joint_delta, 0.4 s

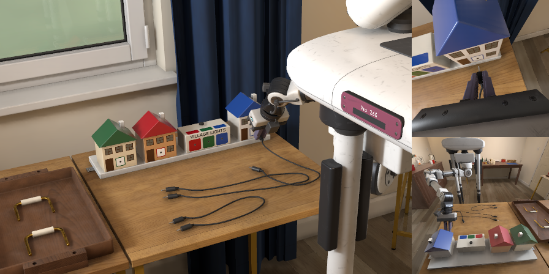R joints 62 95 -98 100 -113 56 52, 871 -116 50, 57 -4 -82, -6 -100 0, 12. Torso joints 521. Base. Camera -672 776 878, 82 -38 -42, -44 -90 -4

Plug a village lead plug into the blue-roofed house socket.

R488497500476506496486489 B500500500
